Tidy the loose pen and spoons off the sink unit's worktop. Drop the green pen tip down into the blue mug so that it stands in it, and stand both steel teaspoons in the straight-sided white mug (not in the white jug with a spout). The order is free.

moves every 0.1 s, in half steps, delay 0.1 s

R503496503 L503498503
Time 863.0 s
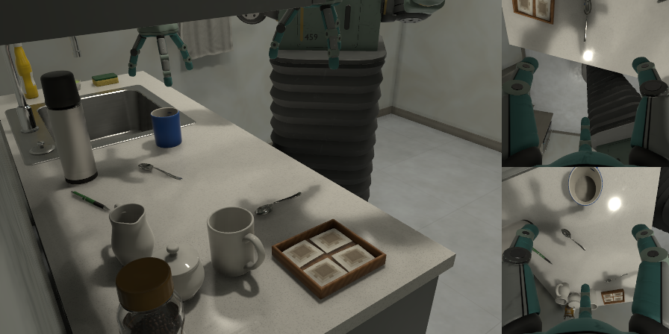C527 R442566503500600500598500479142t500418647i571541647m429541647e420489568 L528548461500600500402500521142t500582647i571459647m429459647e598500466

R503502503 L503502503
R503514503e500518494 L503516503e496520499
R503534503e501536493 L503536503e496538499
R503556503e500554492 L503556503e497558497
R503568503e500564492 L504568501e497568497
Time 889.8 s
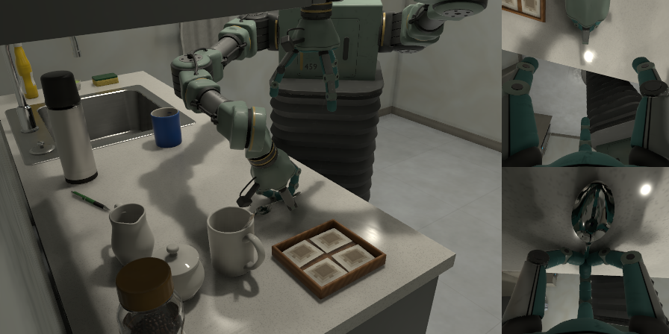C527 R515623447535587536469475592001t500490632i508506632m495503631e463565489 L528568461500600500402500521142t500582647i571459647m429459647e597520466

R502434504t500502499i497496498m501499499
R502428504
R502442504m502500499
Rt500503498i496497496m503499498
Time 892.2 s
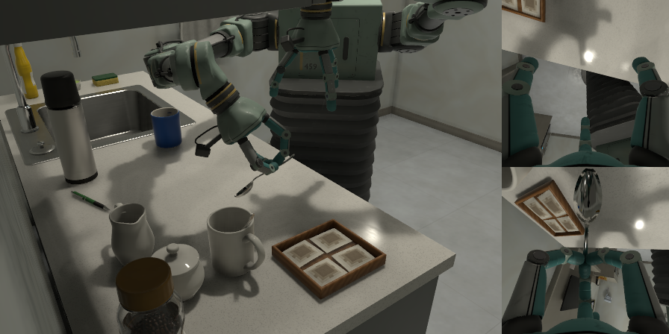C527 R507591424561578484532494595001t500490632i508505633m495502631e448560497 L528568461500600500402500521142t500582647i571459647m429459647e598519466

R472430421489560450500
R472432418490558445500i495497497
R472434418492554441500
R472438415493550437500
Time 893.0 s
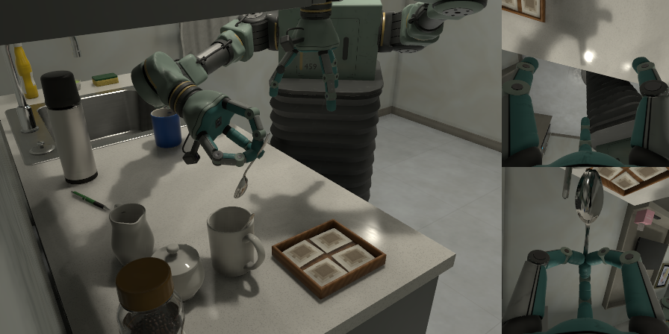C527 R498570395574530440567466566001t500490633i508505633m495502631e450573498 L528568461500600500402500521142t500582647i571459647m429459647e598519466

R483498444497520453500i495496496
R490506466
Rm504499498
R498500496498504493500
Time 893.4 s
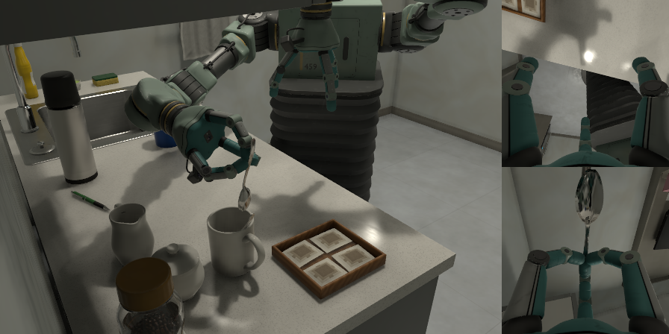C527 R496570387574515434564454561001t500490633i508505633m495502631e455577496 L528568461500600500402500521142t500582647i571459647m429459647e598519466

hold
hold
R504498504500500500500
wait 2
R506496505
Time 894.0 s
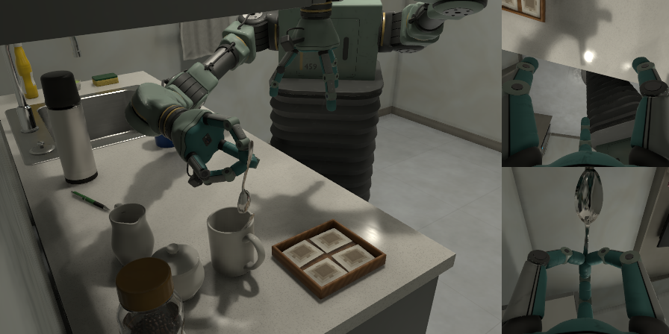C527 R495570387573513433564453561001t500490633i508505633m495502631e456578495 L528568461500600500402500521142t500582647i571459647m429459647e598519466

R506496505
R506496505
hold
hold
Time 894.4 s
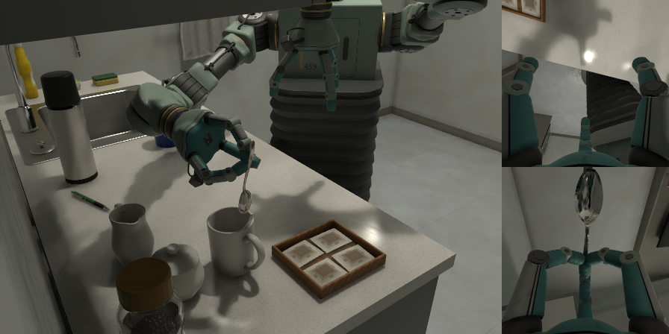C527 R496570387573514433564453561001t500490633i508505633m495502631e456578496 L528568461500600500402500521142t500582647i571459647m429459647e598519466

hold
R503504506
R500512508499500499500
R499532510
R495548512497498497500
R494564513
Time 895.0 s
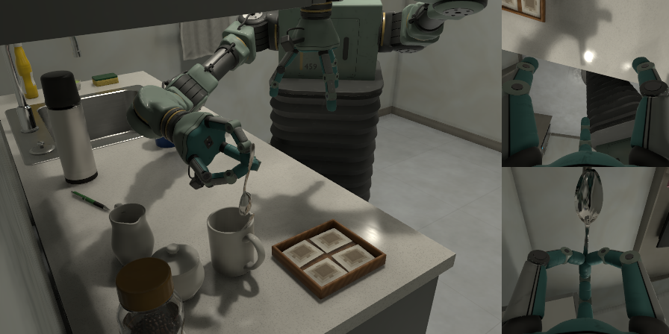C527 R496572387573513433564453561001t500490633i508505633m495502631e455580496 L528568461500600500402500521142t500582647i571459647m429459647e598519466

R491570513
R492572515
R494564513
R495554512m503499498
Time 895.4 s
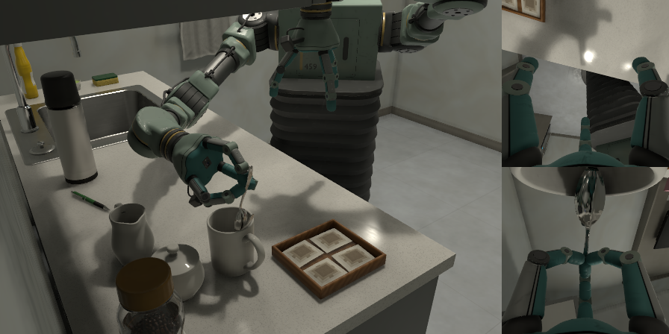C527 R494582389574512434563453562001t500490633i508505633m495502631e456585498 L528568461500600500402500521142t500582647i571459647m429459647e598519466

R498540509t500503498i496496497m502499499
R499526507
R500516506
hold
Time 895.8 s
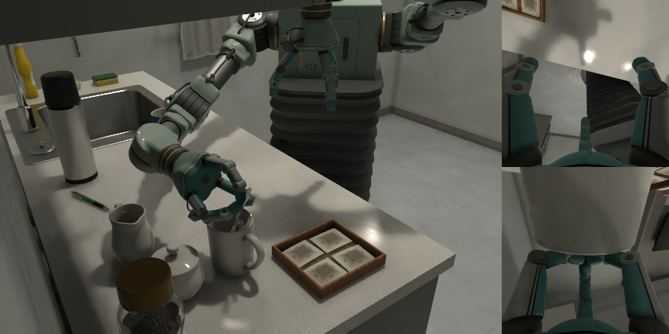C527 R493590390574512434563453562001t500490633i507506633m495503632e456589499 L528568461500600500402500521142t500582647i571459647m429459647e598519466

R503504506
hold
hold
hold
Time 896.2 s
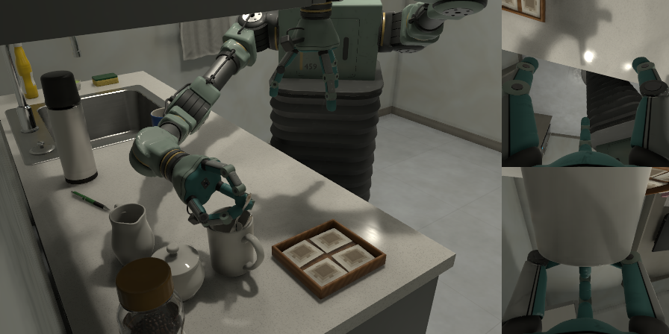C527 R493592390574512434563453562001t500490633i507506633m495503632e456590500 L528568461500600500402500521142t500582647i571459647m429459647e598519466

hold
hold
R503494503
hold
hold
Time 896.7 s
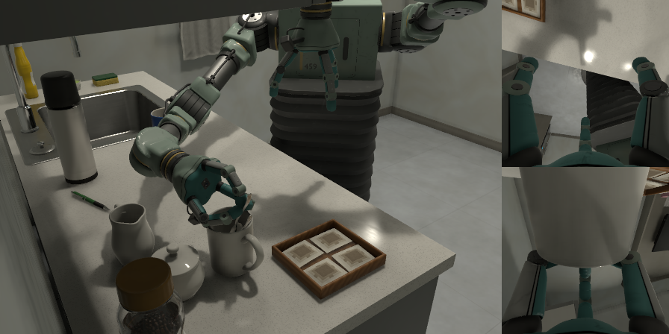C527 R493591390574512434563453562001t500490633i507506633m495503632e456590500 L528568461500600500402500521142t500582647i571459647m429459647e598519466

R503494503
hold
hold
hold
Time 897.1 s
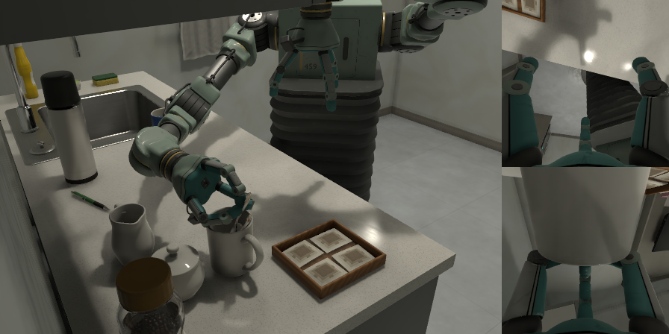C527 R493591390574512434563453562001t500490633i507506633m495503632e456590499 L528568461500600500402500521142t500582647i571459647m429459647e598519466

hold
R503494506t500502499i497497498m501499499
Rt500501500i500499500m501500500
R503492506t500499500i501501500m499501500
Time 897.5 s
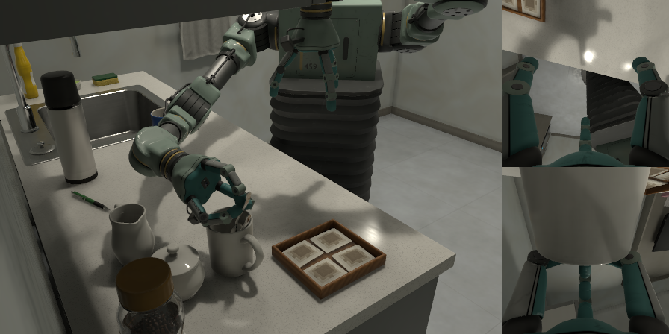C527 R493591390574512434563453562001t500490633i508506634m494503632e456589499 L528568461500600500402500521142t500582647i571459647m429459647e598519466

R502490504t500497500i502502500m498501500
R502486504t500495500i504503500m494503500
R503478503t500487500i511505499m487508500
R503468503t500490500m487508501
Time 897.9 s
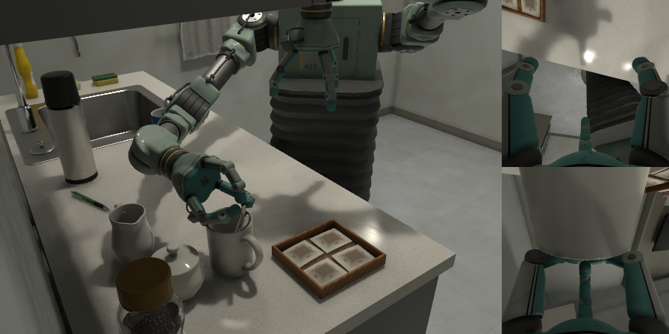C527 R493590390574512434563453562009t500486633i510508634m491505632e456589499 L528568461500600500402500521142t500582647i571459647m429459647e598519466

R503456503i508503499m491506501
R502440504e501478493
R499432507503502500500
R480440519518504498500
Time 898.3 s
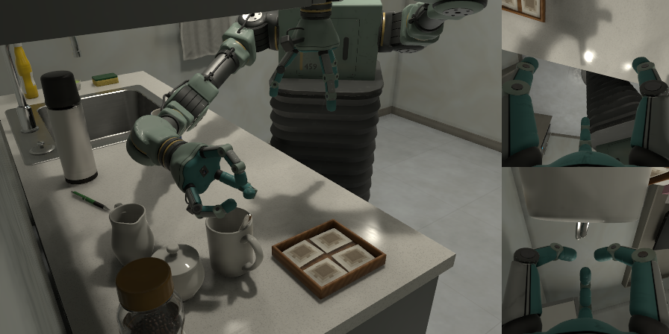C527 R493583390574512434563453562030t500477633i520512633m480512633e455587499 L528568461500600500402500521142t500582647i571459647m429459647e598519466

R456460536538506494500
R427480553560512490500
R408496565576516488500
R396508573586524489500
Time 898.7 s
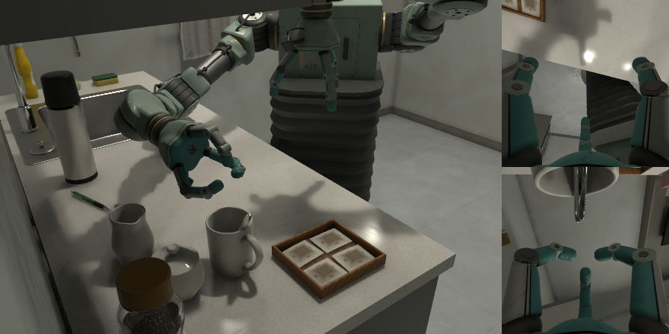C527 R484579396572525435563437545030t500477633i520512633m480512633e446581503 L528568461500600500402500521142t500582647i571459647m429459647e598519466

R393516576590528487500
R393520576590534490500
R394524574587540490500
R394524574586544492500
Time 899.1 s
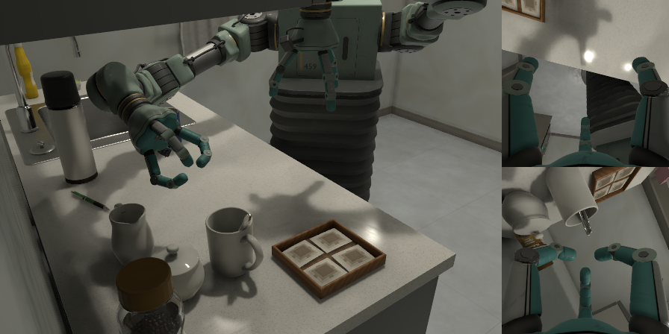C527 R467583407564550441563422502030t500477633i520512633m480512633e435571510 L528568461500600500402500521142t500582647i571459647m429459647e598519466

R394528574583548495500
R394528574582552496500
R396530573578556498500
R396530573575562501500
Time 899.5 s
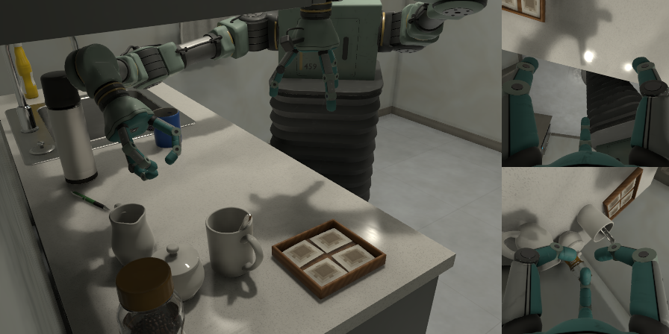C527 R453587416554569451556427460030t500477633i520512633m480512633e430565513 L528568461500600500402500521142t500582647i571459647m429459647e598519466

R398532572571564505500
R397532571568568508500
R398534572566570511500
R397534571561574513500
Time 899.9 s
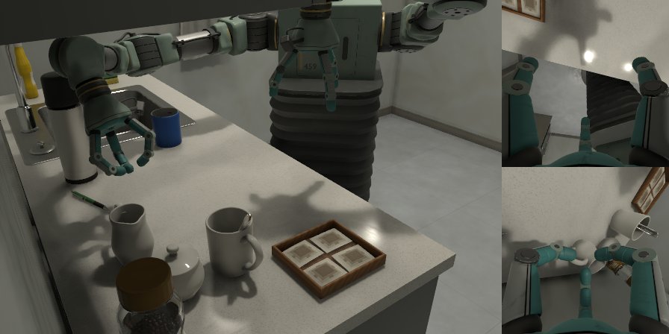C527 R437593427538585464537451421030t500477633i520512633m480512633e427558516 L528568461500600500402500521142t500582647i571459647m429459647e598519466

R398536572557576517500
R397536571553578522500
R400538571551578525500
R398538570545580528500
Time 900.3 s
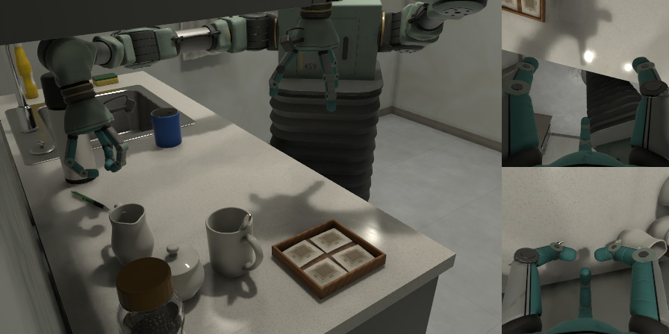C527 R418600439517597483499483402030t500477633i520512633m480512633e426553517 L528568461500600500402500521142t500582647i571459647m429459647e598519466

R401538570541580529500
R404536567535578532500
R411534565531572534500
R425530556525562531500
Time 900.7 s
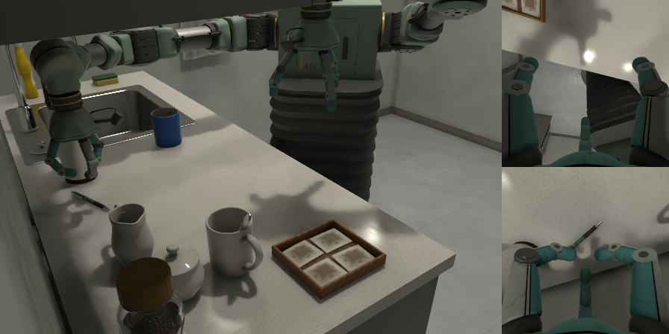C527 R404606448501600498465498406030t500477633i520512633m480512633e427552517 L528568461500600500402500521142t500582647i571459647m429459647e598519466

R441524544518548527500
R465514530511532518500
hold
hold
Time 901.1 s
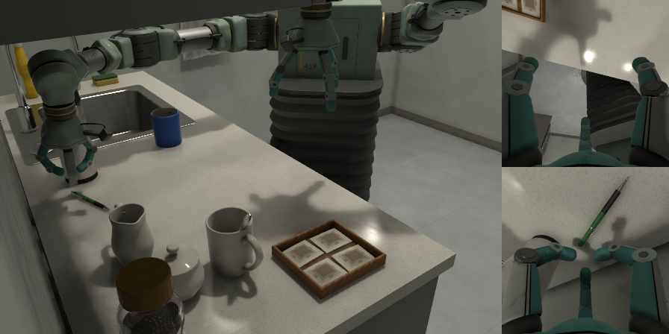C527 R394610454488599509443501418030t500477633i520512633m480512633e428553515 L528568461500600500402500521142t500582647i571459647m429459647e598519466

hold
hold
hold
R502516504
R502534504
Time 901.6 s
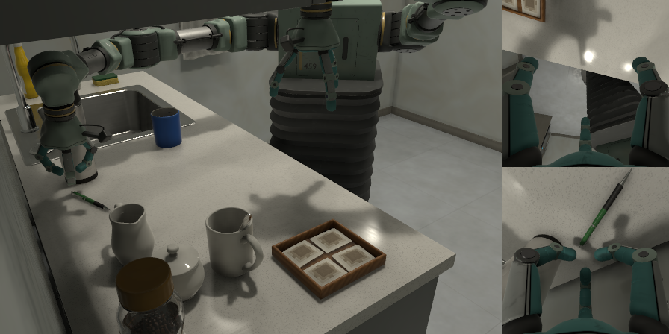C527 R394610455488599510441501419030t500477633i520512633m480512633e428553516 L528568461500600500402500521142t500582647i571459647m429459647e598519466

R502554504499500501500
R503560503
R504556504
R504548504
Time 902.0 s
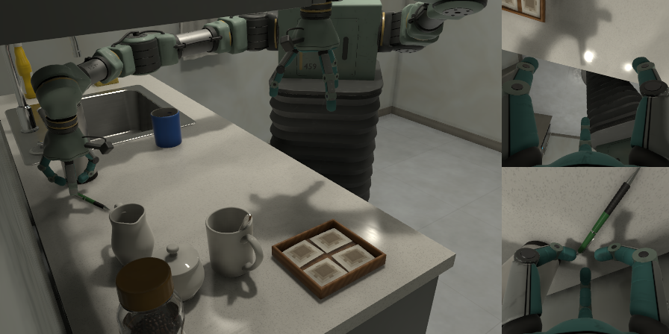C527 R394618455487599509442500419030t500477633i520512633m480512633e428557516 L528568461500600500402500521142t500582647i571459647m429459647e598519466

R504534504
R504524504
R503512503
hold
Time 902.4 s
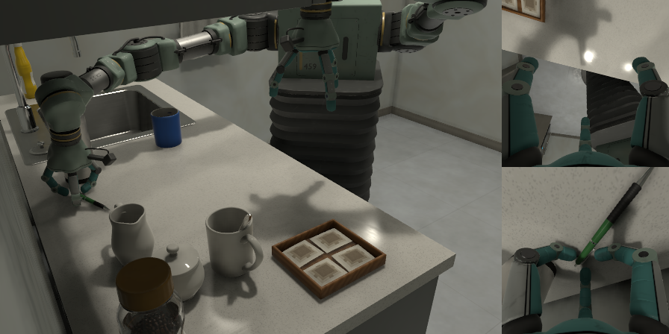C527 R394624455487599509441500419030t500477633i520512633m480512633e428561516 L528568461500600500402500521142t500582647i571459647m429459647e598519466

hold
hold
R503500506t500506500i497498501m504498500
R500500506m504497500
R500502506t500506500i497498501m504497500
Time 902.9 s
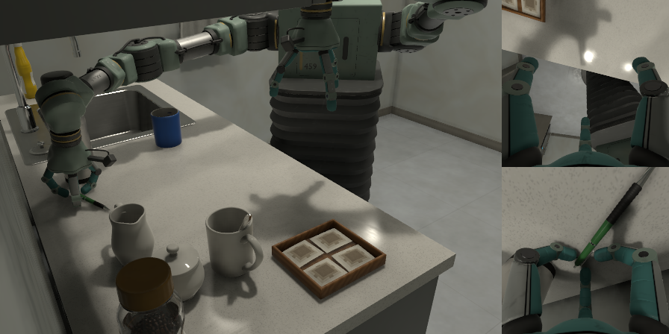C527 R394624455487599509442500419028t500478633i519511632m481511633e428561516 L528568461500600500402500521142t500582647i571459647m429459647e598519466

R499502507t500504500i496498501m505497500
Rt500504500i496498501m505497500
R500504508t500501500m505497500
R499504507t500500499i500499500m502499499
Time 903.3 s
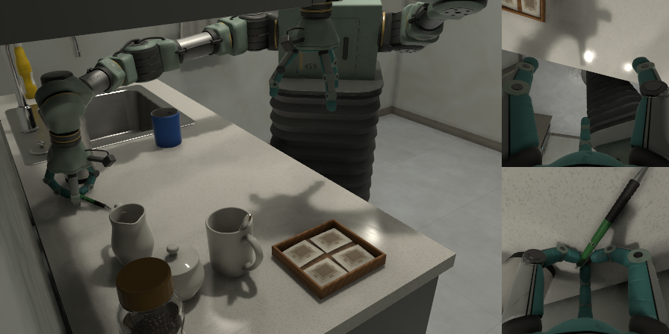C527 R393624455487599509442500419016t500484633i514509632m486508633e428561516 L528568461500600500402500521142t500582647i571459647m429459647e598519466

R499504507t500503497i498498498m504497496
R499504507t500505496i495496496m506496494
R499502507t500506496m506495495
Rt500506497
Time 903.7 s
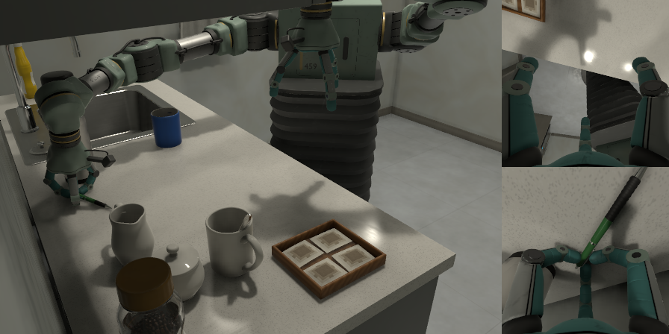C527 R393625455487599509441500419012t500485632i512507630m490508630e428561516 L528568461500600500402500521142t500582647i571459647m429459647e598519466

R500496506m502495499
R500486506i498496499m501495500
R502476504
R503460506
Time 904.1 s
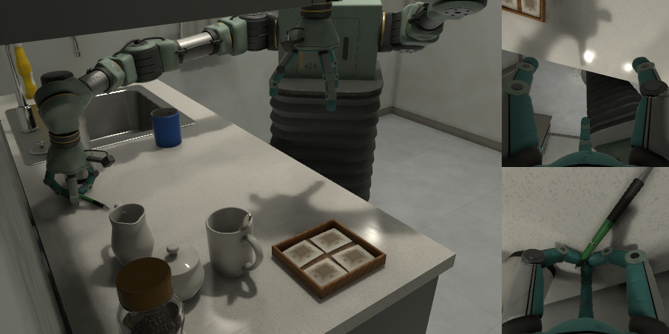C527 R393625456487599509441500419010t500485632i511507630m491507630e428561516 L528568461500600500402500521142t500582647i571459647m429459647e598519466

R504446504t500508496i497496498m502495499
R504432504t500506497i500497500m498497501
R504426504i498498499m502499499
R506440503t500501500i499499500m502500499
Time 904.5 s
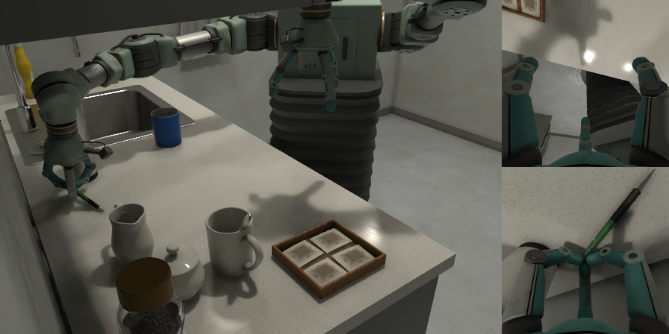C527 R392617456487599509442500419004t500489630i509505630m492504630e427556517 L528568461500600500402500521142t500582647i571459647m429459647e598519466

hold
hold
Rt500501500
hold
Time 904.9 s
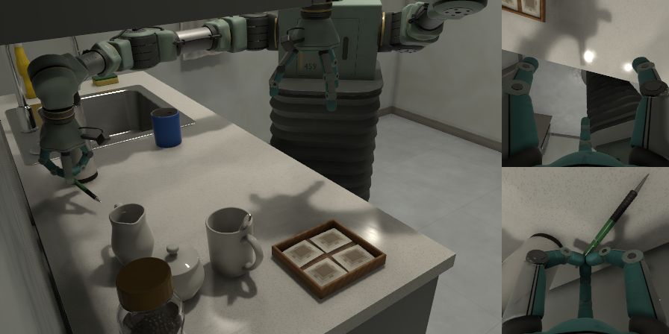C527 R392612456487599509442500419003t500490630i509505630m493504630e427554517 L528568461500600500402500521142t500582647i571459647m429459647e598519466

Ri498499499
R507494504499496499500
R524492498496484496500t500501500
R543486491492466490500m502499499
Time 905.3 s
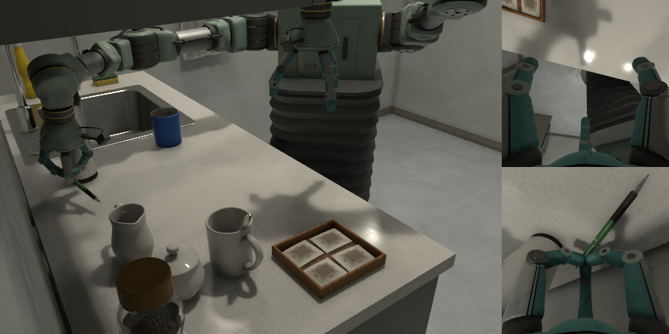C527 R393612456488599509443500418003t500490630i508505630m493504630e426554517 L528568461500600500402500521142t500582647i571459647m429459647e598519466

R569478487487444485500
R590470490482426481500
R603460500477414481500t500502500
R608452512472408483500
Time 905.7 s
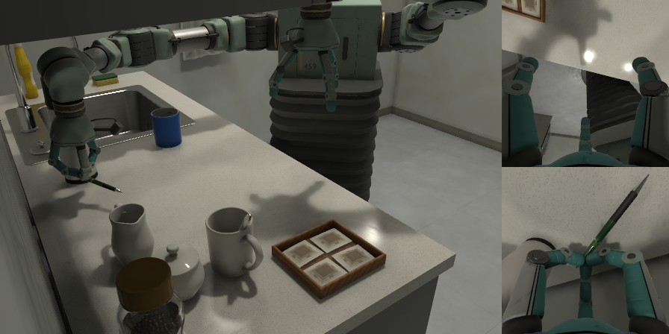C527 R402609453493600500466498406002t500490630i508505631m493505630e423553522 L528568461500600500402500521142t500582647i571459647m429459647e598519466

R605446528470408486500m502498499
R599440539467408489500i498498499
R593438552464408492500
R588436561463408496500
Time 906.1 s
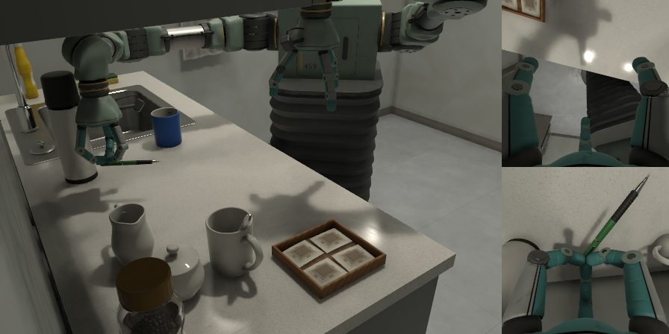C527 R419600457506598481518481404002t500491631i508506631m493505631e414554538 L528568461500600500402500521142t500582647i571459647m429459647e598519466

R581436569460410499500
R576436574458412502500
R570436580456412506500
R565436586454414509500
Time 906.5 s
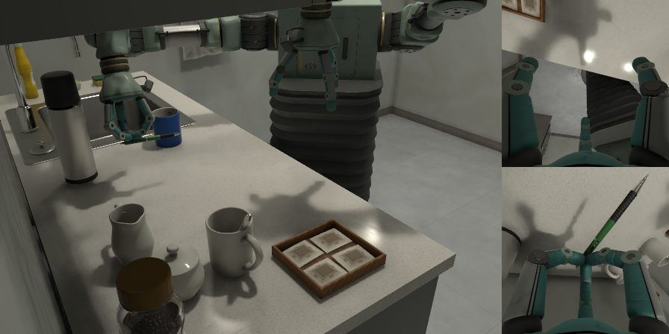C527 R431591467517593466559463428002t500491631i508505631m493505631e410554554 L528568461500600500402500521142t500582647i571459647m429459647e598519466

R558438591450416514500
R554438595447418517500
R548442598444420519500
R543444601443424524500
